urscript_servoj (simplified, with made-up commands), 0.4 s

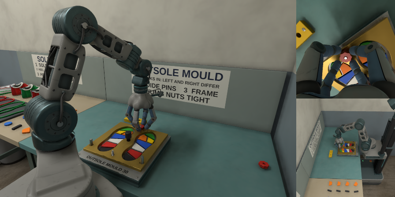R joints -56 73 16 112 0 52 155, 491 29 63, 0 0 -100, -99 -12 0, 36, tips 0 -28 156, 26 0 157, 0 27 157, -30 0 157. Torso joints 516. Base. Camera -138 -315 450, 84 42 -34, 44 -90 0
servoj([-0.9695, 1.2812, 0.2726, 1.9543, -0.0039, 0.9151, 2.7133])
rq_move(198)
set_thumb([0.000, -0.028, 0.156])
set_index([0.026, 0.000, 0.157])
set_middle([0.000, 0.027, 0.157])
set_ring([-0.030, 0.000, 0.157])
set_torso([0.516])
set_base([0.000, 0.000, 0.0000])

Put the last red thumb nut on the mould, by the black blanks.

servoj([-0.9686, 1.2798, 0.2661, 1.9516, -0.0044, 0.9247, 2.7138])
rq_move(185)
set_thumb([0.000, -0.031, 0.157])
set_index([0.032, 0.000, 0.158])
set_middle([0.000, 0.032, 0.157])
set_ring([-0.032, 0.000, 0.157])
set_base([0.000, 0.000, -0.0002])
